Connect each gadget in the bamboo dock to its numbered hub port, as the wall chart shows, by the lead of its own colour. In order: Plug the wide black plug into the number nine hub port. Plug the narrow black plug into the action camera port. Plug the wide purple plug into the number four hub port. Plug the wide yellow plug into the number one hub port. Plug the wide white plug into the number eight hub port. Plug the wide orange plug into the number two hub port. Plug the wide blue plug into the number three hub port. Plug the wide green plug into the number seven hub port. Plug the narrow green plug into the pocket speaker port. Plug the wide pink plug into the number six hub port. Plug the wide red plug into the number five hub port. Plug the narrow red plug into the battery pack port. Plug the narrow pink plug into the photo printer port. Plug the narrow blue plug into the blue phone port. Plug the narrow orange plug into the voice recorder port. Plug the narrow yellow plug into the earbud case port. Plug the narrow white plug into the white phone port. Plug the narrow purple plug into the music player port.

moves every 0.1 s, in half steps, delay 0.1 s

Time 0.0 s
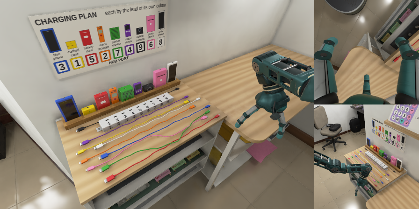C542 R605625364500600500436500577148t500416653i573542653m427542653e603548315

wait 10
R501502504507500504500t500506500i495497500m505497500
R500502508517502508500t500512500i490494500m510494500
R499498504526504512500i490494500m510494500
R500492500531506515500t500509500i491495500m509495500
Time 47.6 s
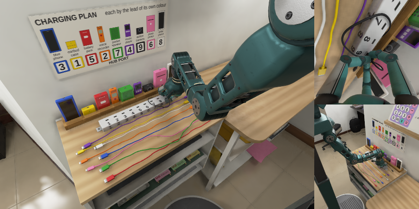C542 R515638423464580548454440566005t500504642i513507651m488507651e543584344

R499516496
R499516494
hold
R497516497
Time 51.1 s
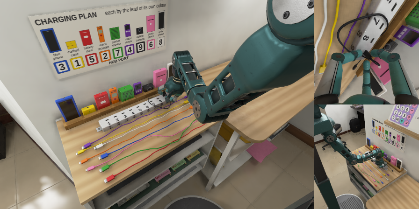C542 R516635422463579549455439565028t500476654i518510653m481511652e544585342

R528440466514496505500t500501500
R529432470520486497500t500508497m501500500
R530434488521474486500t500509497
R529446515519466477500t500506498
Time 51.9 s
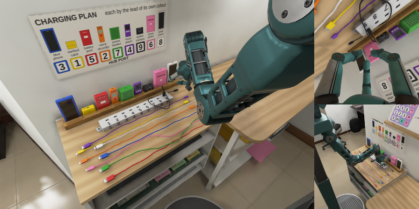C542 R528614425463579548423444532025t500479652i518510653m482510652e547586341

R517494566484468461500
R513506561482470461500
R509514551485472465500
R504522538488476470500
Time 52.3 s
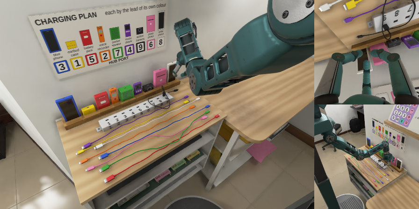C542 R532614439480594528404475514025t500479652i518510653m482510652e541570363

R500524525492482477500
R499522513494486485500
R499516504498492490500
hold
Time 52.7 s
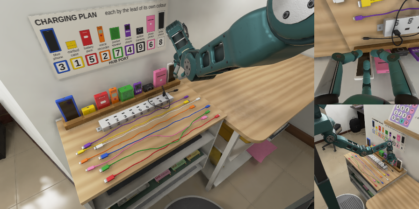C542 R533619443489597521401488504025t500479652i518510653m482510652e537565368

hold
R500500500500500500500
hold
hold
R500504500
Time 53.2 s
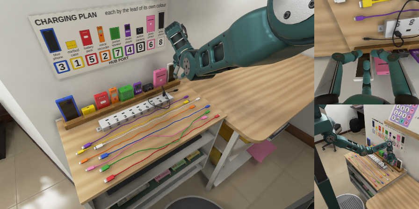C542 R533619443490597521401489504025t500479652i518510653m482510652e537565368

R500518500e500518500
R500534500e500536500
R500546500e500546500
R500550500e500544500
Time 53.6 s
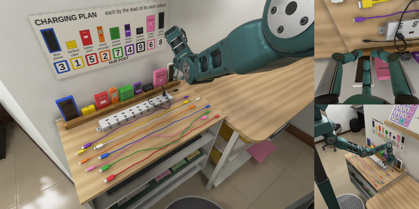C542 R533625443490597521401489504025t500479652i518510653m482510652e537568368

R500548500e500542500
R500538500e500542500
R500520500e500532500
hold
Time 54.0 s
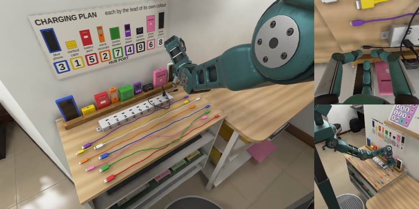C542 R533634443490597521401489504025t500479652i518510653m482510652e537578368

hold
hold
hold
hold
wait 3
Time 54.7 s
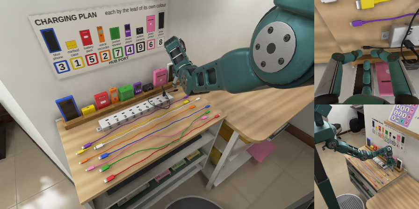C542 R533634443490597521401489504025t500479652i518510653m482510652e537580368

R500502500498496500500t500497500i503502500m497502500
R502504500498492499500
R502506500497490497500t500497500
R502510500495488495500
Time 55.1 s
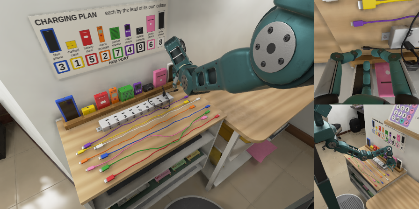C542 R533635443490598520401489500030t500477652i520512653m480512652e537579368

R502510500493484496500
R502512500493482496500
R502514501495482495500
R502516501492480494500
